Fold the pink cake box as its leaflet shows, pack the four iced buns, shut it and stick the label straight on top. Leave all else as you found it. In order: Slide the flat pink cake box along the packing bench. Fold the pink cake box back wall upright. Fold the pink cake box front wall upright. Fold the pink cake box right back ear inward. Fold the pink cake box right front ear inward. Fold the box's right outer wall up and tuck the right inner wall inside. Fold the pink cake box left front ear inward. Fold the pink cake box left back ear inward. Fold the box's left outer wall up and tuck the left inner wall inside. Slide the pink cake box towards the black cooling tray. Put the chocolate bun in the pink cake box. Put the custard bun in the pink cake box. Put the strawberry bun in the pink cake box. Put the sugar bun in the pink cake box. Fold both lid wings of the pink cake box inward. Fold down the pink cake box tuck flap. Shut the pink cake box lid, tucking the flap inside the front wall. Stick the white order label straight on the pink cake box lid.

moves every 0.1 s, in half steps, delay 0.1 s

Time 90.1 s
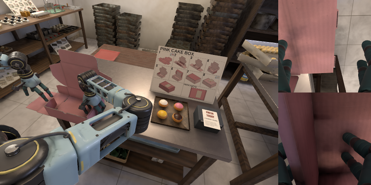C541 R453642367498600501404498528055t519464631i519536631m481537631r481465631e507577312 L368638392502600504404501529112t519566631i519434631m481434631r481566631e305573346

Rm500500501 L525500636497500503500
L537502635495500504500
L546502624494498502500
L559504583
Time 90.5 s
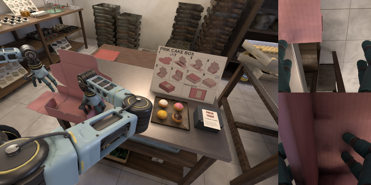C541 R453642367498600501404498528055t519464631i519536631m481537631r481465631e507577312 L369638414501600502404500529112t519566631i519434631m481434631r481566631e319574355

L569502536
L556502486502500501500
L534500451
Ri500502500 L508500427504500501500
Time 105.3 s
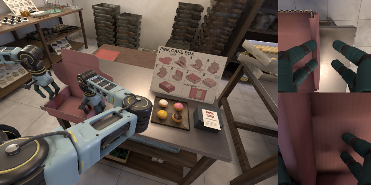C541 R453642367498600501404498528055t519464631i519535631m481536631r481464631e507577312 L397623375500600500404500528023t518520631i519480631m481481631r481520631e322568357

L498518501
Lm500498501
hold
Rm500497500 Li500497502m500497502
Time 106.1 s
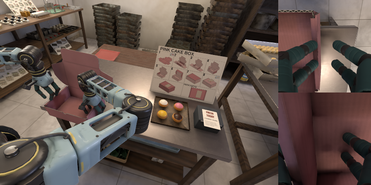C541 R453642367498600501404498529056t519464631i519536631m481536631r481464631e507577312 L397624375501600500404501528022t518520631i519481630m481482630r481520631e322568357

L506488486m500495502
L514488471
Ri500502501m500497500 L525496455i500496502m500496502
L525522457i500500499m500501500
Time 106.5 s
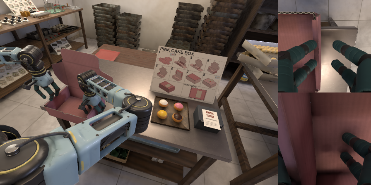C541 R453642367498600501404498528055t519464631i519535631m481535631r481464631e507577312 L398623373500600500404500528025t518520631i519478633m481478632r481520631e323568358

L518556470
Rm500498500 L508582485i500502499m500503499
L502594493i500501499m500502499e505532496
L501580496
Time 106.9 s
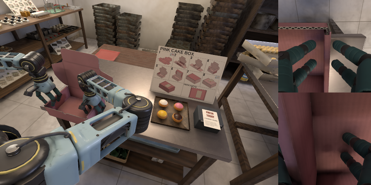C541 R453642367498600501404498528055t519464631i519535631m481536631r481464631e507577312 L401629369500600500404500528025t518520631i519479632m481479632r481520631e325571358

Ri500502500 L499552496
Ri500503500 L499526498
hold
hold
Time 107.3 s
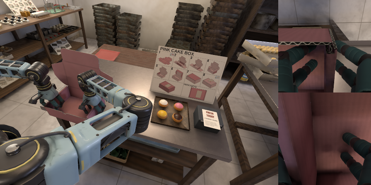C541 R453642367498600501404498528055t519464631i519536631m481536631r481464631e507577312 L401639368500600500404500528024t518520631i519480631m481480631r481520631e326574358

hold
R503506495t500499500i500504501m500499501r500499500 Lt500498500i500501500m500502500r500499500
R509488489t500497500i500506501m500502501r500497500 Lt500494500i500505500m500505500r500495500
R518464482i500507501 Lm500505500
R521430479m500501500 Lt500494500i500505500m500505500r500495500
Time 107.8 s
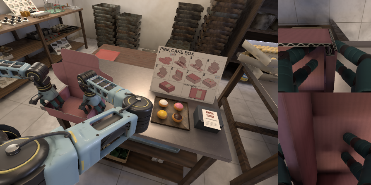C541 R453642367498600501404498528058t519463631i519538631m481537631r481463631e508577312 L401639369500600500404500528020t518518631i519481631m481482631r481519631e326574358

R519398480i500500499m500501500 L500498500t500500499i500505500m500505500r500495500
R521382479i500498499 L501498516500498500500t500502500i500505500m500505500r500495500
R529380477499498498500i500497500 L504498536500496500500i500505500m500505500r500495500
R549396469498488499500 L505500555500494500500t500501500i500505500m500506500r500498500
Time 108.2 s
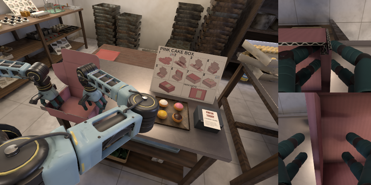C541 R457627364499600501404499528063t519461631i519540631m481538632r481461631e512570309 L401639370500600500404500528012t518515631i519488631m481488631r481513631e326574358

R574414460498478499500i500499500 L507500558i500505500m500501500r500500499
R592432452498470499500 L505500544i500505500m500500499r500500499
R603442447500466500500 L503500526502498499500i500503500m500503499r500499500
R607450446500466500500 Lt500494498i500507496m500513495r500490497
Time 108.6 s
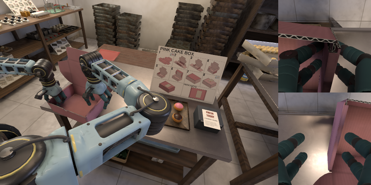C541 R466615359500600501402500520061t519461631i519539631m481538632r481461631e518566303 L402639377500600499403500526008t518517631i519492631m481488632r481513631e328574358

R609452443500466500500 Lt500488495i500514492m500521491r500482492
R610454443498466499500 Lt500484493i500519488m500525487r500478488
R605456446498466499500 Li500518489r500478488
R578468461498474499500
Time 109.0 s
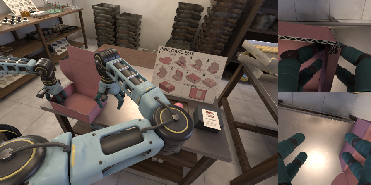C541 R484607350500600501400500500061t519461631i519539631m481538632r481461631e527562285 L402639379500600500403500525004t518515630i519495630m481491631r481511631e329574359

R545480476
Lt500487495i500518490
hold
hold
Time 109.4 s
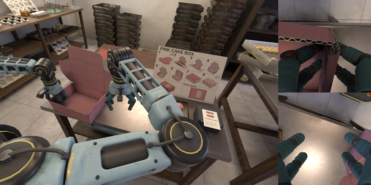C541 R492604346500600500400500491061t519461631i519539631m481538632r481461631e528561280 L402639379500600500403500525004t518514630i519495630m481491631r481511631e329574359

hold
hold
hold
R499498496 L497498497
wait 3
B500499500
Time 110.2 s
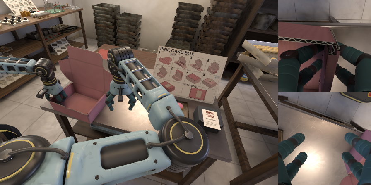C541 R492604346500600500400500491061t519461631i519539631m481538632r481461631e529561280 L402639379500600500403500525004t518514630i519494630m481491631r481511631e328574359

R498498499 B502493500
B505481501
B508467501
B510455501
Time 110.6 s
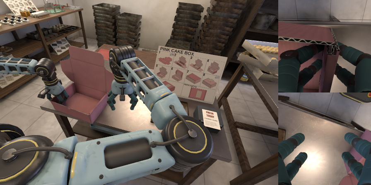C541 R496603346501600500400501491061t519461631i519539631m481538632r481461631e532561280 L405639379501600500403501525004t518514630i519494630m481491631r481511631e332574358

B512446501
B513442502
B513442502
B512446502
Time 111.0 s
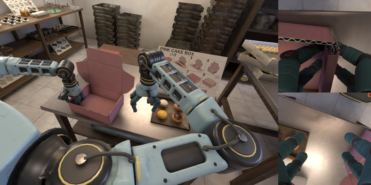C541 R520604346500600500400500491061t519461631i519539631m481538632r481461631e553561280 L429639378500600500403500525004t518514630i519494630m481491631r481511631e353574357

B511454502
B509465501
B505478500
hold
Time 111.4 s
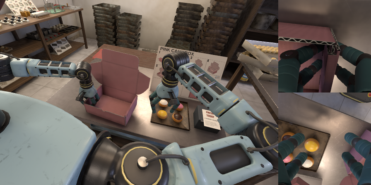C541 R539604346499600500400499490061t519461631i519539631m481538632r481461631e573561280 L448639377500600500403499524004t518514630i519494630m481491631r481511631e372574356

hold
hold
hold
Lr500477488
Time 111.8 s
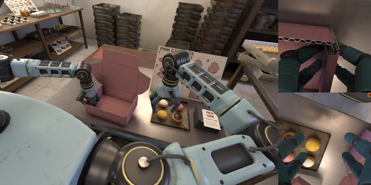C541 R538603346500600500400500490061t519461631i519539631m481538632r481461631e575561280 L447639377500600500403500524004t518514630i519494630m481491631r481511631e374574356

hold
hold
hold
R533512520500512500500 Lt500488496i500516492m500521489r500479489
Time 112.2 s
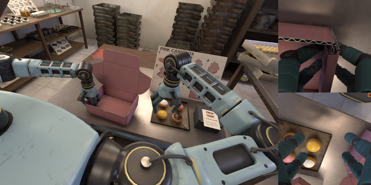C541 R539604346500600500400500490061t519461631i519539631m481538632r481461631e575561279 L448639377500600500403500524004t518514630i519494630m481491631r481511631e375574356

R570526543500526500500 Lt500495498i500507497m500510496r500490496
R603540563500536500500 Lt500501500i500499500m500499500r500501500
R615546569502540499500 L500494500t500503500i500498500m500498500r500503500
R615554568501542498500 L498462499500504500500t500504500i500496500m500496500r500504500
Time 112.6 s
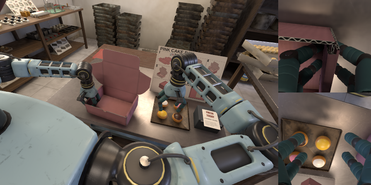C541 R551608353499600499400499505061t519461631i519539631m481538632r481461631e575563281 L448639377500600500403500524008t518516630i519492630m481489632r481513631e375574356

R605562562501540498500 L496424499500510500500t500513500i500481500m500483499r500514500
R579578546501530498500 L493394498500514500500t500524501i500469500m500470499r500525500
R552590529 L485384500500516500500t500518500m500476499
R527574513 L460392499500518500500t500509500i500484500m500486499
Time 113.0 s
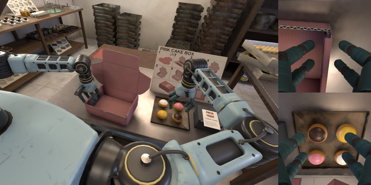C541 R564618361499600499402499521061t519461631i519539631m481538632r481461631e574565285 L447628377500600501404500529046t518534631i519471631m481469632r481529632e374570357

R509548504 L430406501498522501500t500502500
L399424501498524501500m500499500
L380438501498526501500
L371446501500526500500
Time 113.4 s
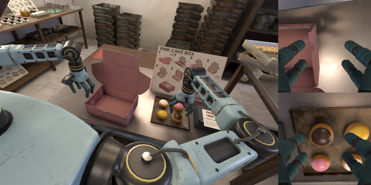C541 R566626362499600500403500523061t519461631i519539631m481538632r481461631e573568286 L435613378501600500409501541061t518539631i519461631m481461631r481538631e362564353

L369452499499526502500
L369454499499526502500
L373456500499524502500
R499498498 L406466499
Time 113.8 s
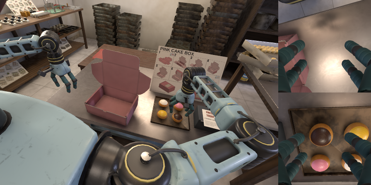C541 R566626363500600500403500523061t519461631i519539631m481538632r481461631e573568286 L418607378501600500414500551061t518539631i519461631m481461631r481539631e351562345

L444480499499510502500
L475492499
hold
hold
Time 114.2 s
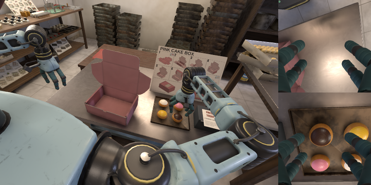C541 R566625362500600500403500523061t519461631i519539631m481538632r481461631e573568286 L409604378500600500417500556061t518539631i519461631m481461631r481539631e344560339

L497498497500500500500
hold
hold
R504524501 L499500498
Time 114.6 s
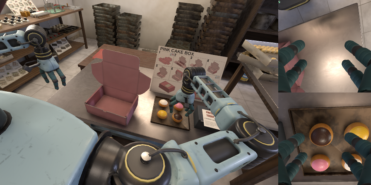C541 R566625363500600500403500523061t519461631i519539631m481538632r481461631e573568286 L408603378500600500417500556061t518539631i519461631m481461631r481539631e344560339

R510548506
R512564505
R509564504
R504560501
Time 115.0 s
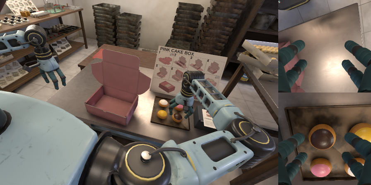C541 R567632364500600500403500523061t519461631i519539631m481538632r481461631e572570287 L409604378500600500417500556061t518539631i519461631m481461631r481539631e344560339

R501554498
R499538498
hold
R499508498
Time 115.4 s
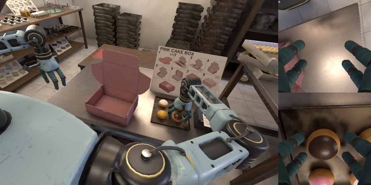C541 R568640364500600500403500523061t519461631i519539631m481538632r481461631e572572288 L409604378500600500417500556061t518539631i519461631m481461631r481539631e344560339

hold
hold
hold
Rt500506500i500494500m500495500r500506500
Rt500501500i500498500m500499500r500502500
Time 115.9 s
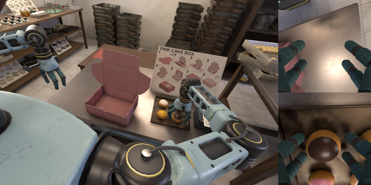C541 R568641364500600500403500523061t519461631i519539631m481538632r481461631e571573288 L409604378500600500417500556061t518539631i519461631m481461631r481539631e344560339

Rt500501500i500498500m500498500r500502500
Rt500505500i500495500m500495500r500505500
Rt500505500
Rt500505500i500495500m500495500r500505500
Rt500505500i500495500m500495500r500505500
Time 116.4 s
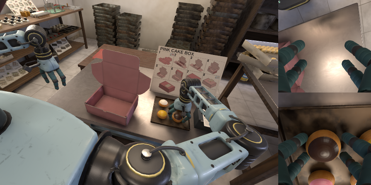C541 R568641364500600500403500523048t519468631i519532631m481532632r481468631e572573288 L409604378500600500417500556061t518539631i519461631m481461631r481539631e344560339

Rt500501500i500498500m500497499r500502500
Rt500501500i500498500m500497499r500502500
Rt500501500i500498500r500502500
Rm500498500
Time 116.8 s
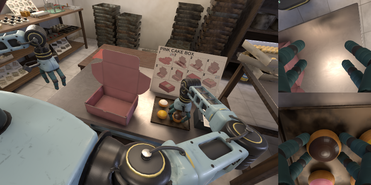C541 R568641364500600500403500523044t519470631i519530631m481529631r481470631e572573288 L409604378500600500417500556061t518539631i519461631m481461631r481539631e344560339

hold
Rt500502500i500498500m500498500r500502500
hold
hold
R499498498t500502500i500498500m500498500r500502500
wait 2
R499496498m500498500
R499488498
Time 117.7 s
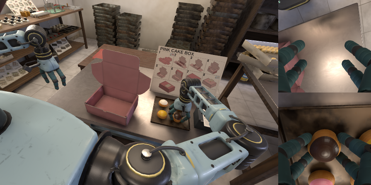C541 R568641364500600500403500523038t519474631i519527631m481526631r481473631e572573288 L409604378500600500417500556061t518539631i519461631m481461631r481539631e344560339

R499476498r500502500
R499458498i500498500
R498444499t500501500
R498434499
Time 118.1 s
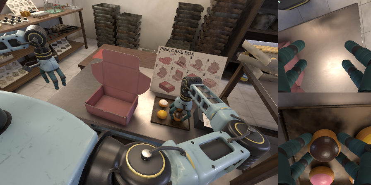C541 R568637364500600500403500523037t519474631i519527631m481526631r481474631e572572287 L409604378500600500417500556061t518539631i519461631m481461631r481539631e344560339

R498432499
R499446498t500501500
hold
Rm500498500
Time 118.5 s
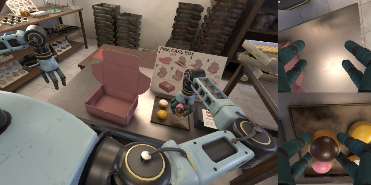C541 R568628364500600500403500523036t519474631i519527631m481526631r481474631e573569287 L409604378500600500417500556061t518539631i519461631m481461631r481539631e344560339

Rt500501500
hold
hold
Rm500501500
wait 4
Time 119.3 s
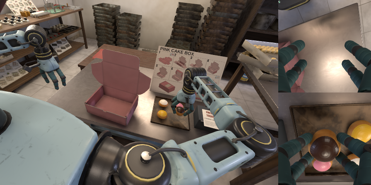C541 R568627364500600500403500523036t519474631i519526631m481526631r481474631e573569287 L409604378500600500417500556061t518539631i519461631m481461631r481539631e344560339

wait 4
R482464497e501486502
R463434494e501478504
R425428492502502499500e501476504
R390446487502504499500
R363470486
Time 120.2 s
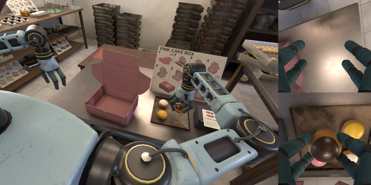C541 R564620363500600500403500524036t519474631i519526631m481526631r481474631e573566287 L409604378500600500417500556061t518539631i519461631m481461631r481539631e344560339

R350486484501504502500
R344492486501504502500
R342494486502504501500
R343494494502504501500
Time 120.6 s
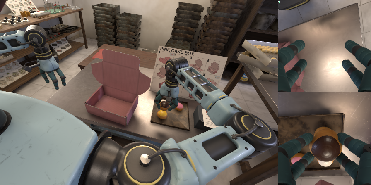C541 R542616362500600502403500526036t519475631i519526631m481526631r481474631e572566290 L408604378500600500417500556061t518539631i519461631m481461631r481539631e344560339

R343494504503504503500
R346496520
R350496536503504503500e428504597
R355496553e414498601
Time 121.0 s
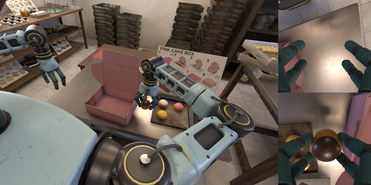C541 R516616363500600503404499528036t519475631i519526631m481526631r481474631e563568304 L408604378500600500417500556061t518539631i519461631m481461631r481539631e344560339

R361494566503504503500
R365494575503504503500
R369494580505504503500
R369494582504504501500
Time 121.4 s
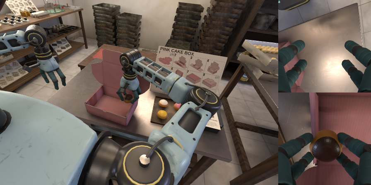C541 R497615372499600503405498530036t519475631i519526631m481526631r481474631e552567316 L408604378500600500417500556061t518539631i519461631m481461631r481539631e344560339

R373500581504504501500
R390524573504504501500
R413552560
R445582540
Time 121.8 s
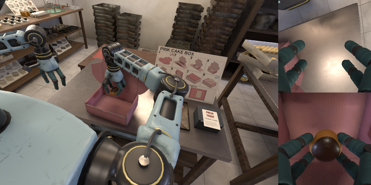C541 R478616384499600504405498532036t519475631i519526631m481526631r481474631e532566327 L408604378500600500417500556061t518539631i519461631m481461631r481539631e344560339

R472598527
R489596513504500501500
R498586507
R502574501
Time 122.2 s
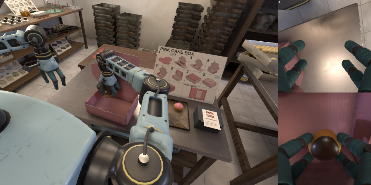C541 R470629390499600504406498533036t519475631i519526631m481526631r481474631e521571329 L408604378500600500417500556061t518539631i519461631m481461631r481539631e344560339

R502564499502500501500
R501544498
R501524498
hold
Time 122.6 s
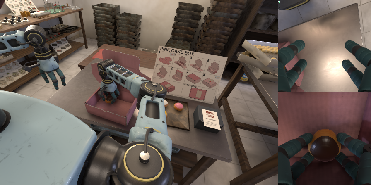C541 R470640391499600506406497533036t519475631i519526631m481526631r481474631e520576329 L408604378500600500417500556061t518539631i519461631m481461631r481539631e344560339

hold
hold
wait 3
R503498497
R505498496
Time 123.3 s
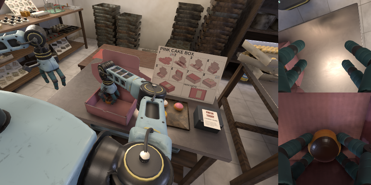C541 R470640391499600506406497533036t519475631i519526631m481526631r481474631e520576328 L408604378500600500417500556061t518539631i519461631m481461631r481539631e344560339

hold
hold
hold
hold
Rt500487500i500512500m500512500r500488500
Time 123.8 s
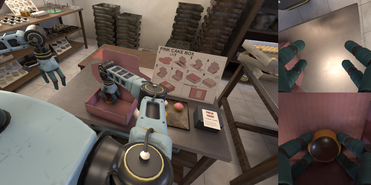C541 R471640391499600506406497533036t519475631i519526631m481526631r481474631e521576328 L408604378500600500417500556061t518539631i519461631m481461631r481539631e344560339

Rt500483499i500516499m500517499r500483499
Rt500487499i500513499m500512499r500486499
Rt500496500i500505500m500505500r500495500
Rt500501500
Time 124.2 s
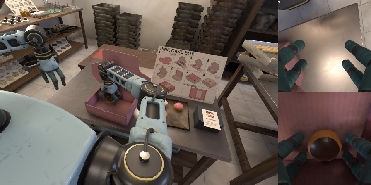C541 R471640391499600506406497533063t519460631i519540631m481540631r481460631e521576328 L408604378500600500417500556061t518539631i519461631m481461631r481539631e344560339

Ri500499500m500499500
Rr500501500
hold
R501476498
R503436495504500501500
R505396495505500503500
R510372491507500504500
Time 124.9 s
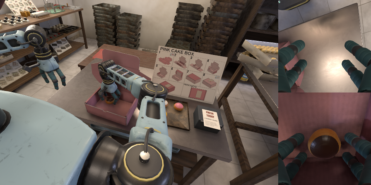C541 R471636391498600507406496533062t519461631i519539631m481539631r481461631e523574329 L408604378500600500417500556061t518539631i519461631m481461631r481539631e344560339

R525376478505498503500
R552398456
R581430432498496501500
R602460413496494499500
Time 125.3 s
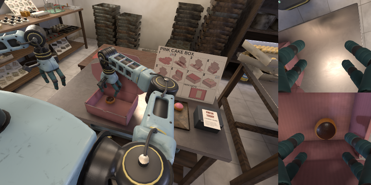C541 R473619388497599510405494532062t519461631i519539631m481539631r481461631e529568328 L408604378500600500417500556061t518539631i519461631m481461631r481539631e344560339

R614482404493494498500
R620494402493494498500
R628498408493494496500
R634498421491494496500
